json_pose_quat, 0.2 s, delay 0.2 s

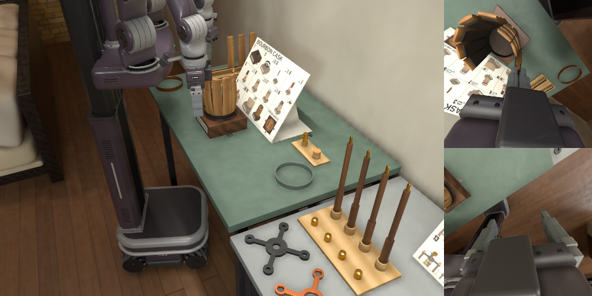R 249 -402 1108, 0 0 -100, 0 -100 0, 94. L 275 28 1065, 0 0 -100, -77 63 1, 6. Base. Camera 299 -1392 1684, 1 80 -60, 100 -4 -4
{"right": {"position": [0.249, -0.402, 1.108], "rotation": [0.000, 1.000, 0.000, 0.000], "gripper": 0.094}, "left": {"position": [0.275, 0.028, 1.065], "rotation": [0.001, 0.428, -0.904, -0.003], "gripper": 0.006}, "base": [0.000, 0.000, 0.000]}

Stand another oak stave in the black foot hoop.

{"left": {"position": [0.277, 0.023, 1.062], "gripper": 0.000}}
